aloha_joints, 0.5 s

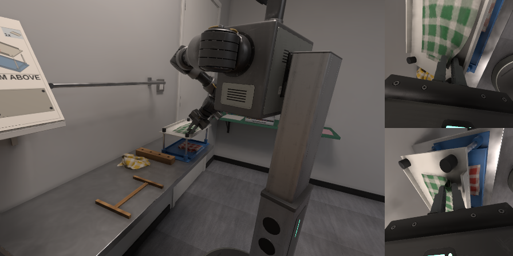R joints 86 52 -120 116 -23 -28 22, 532 -246 174, 49 33 -80, -76 -29 -59, 14. L joints 92 -24 -125 103 -82 -32 151, 454 -36 173, 59 7 -80, -76 -29 -59, 12. Torso joints 866. Base. Camera -286 701 487, 67 -69 -28, -70 -71 7
[1.600, -0.411, -2.174, 1.790, -1.438, -0.563, 2.636, 0.11, 1.503, 0.907, -2.095, 2.024, -0.403, -0.496, 0.392, 0.13, 0.866, 0.000, 0.000, 0.000]

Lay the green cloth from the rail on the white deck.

[1.608, -0.412, -2.167, 1.796, -1.448, -0.553, 2.645, 0.14, 1.505, 0.911, -2.093, 2.030, -0.402, -0.495, 0.392, 0.21, 0.866, 0.000, 0.000, 0.000]
